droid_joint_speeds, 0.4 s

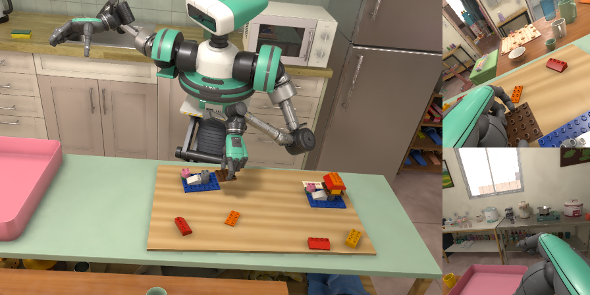R joints 70 116 -20 142 64 -90 127, 388 -426 1225, 77 -11 -63, 6 -97 24, 96, tips 15 -12 123, 21 106 124, 4 106 125, -13 107 122, -28 104 102. L joints 32 36 -37 137 9 -106 73, 446 141 891, 14 -11 -98, -90 -42 -8, 34, tips 16 -13 114, 15 -81 114, 6 -44 65, -10 -42 58, -22 -41 53. Torso joints 214. Base. Camera 1468 273 1677, -83 -13 -55, -21 97 10

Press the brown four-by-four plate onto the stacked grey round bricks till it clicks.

[-0.01, -0.01, 0.01, 0.00, 0.00, 0.00, 0.00, 0.00, 0.000, 0.000, 0.000, 0.000, 0.000, 0.000, 0.000, 0.000, 0.000, 0.000, 0.000, 0.000, 0.000, 0.000, 0.000, 0.59, -0.12, -0.59, -0.13, 0.29, -0.32, 0.49, 0.79, 0.000, -0.002, 0.000, 0.001, 0.004, -0.001, 0.000, -0.001, -0.002, 0.000, -0.003, -0.001, -0.001, 0.000, -0.003, 0.000, 0.000, 0.000, 0.000]
